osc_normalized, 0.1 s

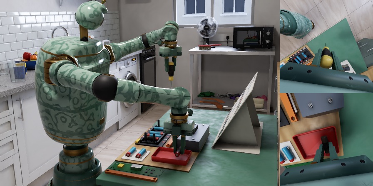R 567 -215 47, 0 0 -100, 100 -10 0, 17. L 431 310 274, -3 5 -100, 78 63 1, 29. Base. Camera 768 -1375 568, -28 93 -24, 96 28 -3

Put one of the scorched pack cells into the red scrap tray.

[-0.003, 0.006, -0.019, 0.000, 0.000, 0.000, 1.00, 0.000, 0.000, 0.000, 0.000, 0.000, 0.000, 0.65, 0.000, 0.000, 0.000]
